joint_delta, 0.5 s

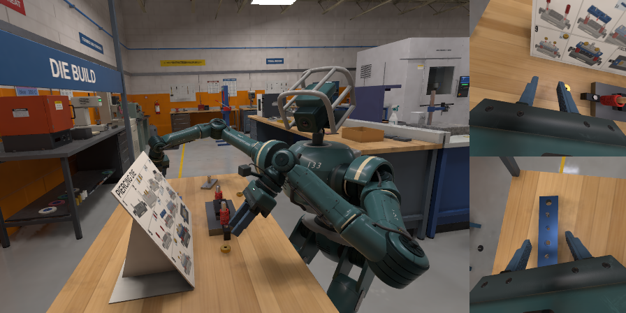R joints -35 122 22 76 -90 84 97, 454 -611 73, -3 -49 -87, -100 6 1, 68. L joints 78 37 -53 123 -116 96 48, 469 93 117, 59 -27 -76, -43 -90 -1, 38. Torso joints 266. Base. Camera 807 598 445, -55 -80 -23, -82 57 -4

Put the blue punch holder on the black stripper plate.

R404545510402548502568500 B500500500
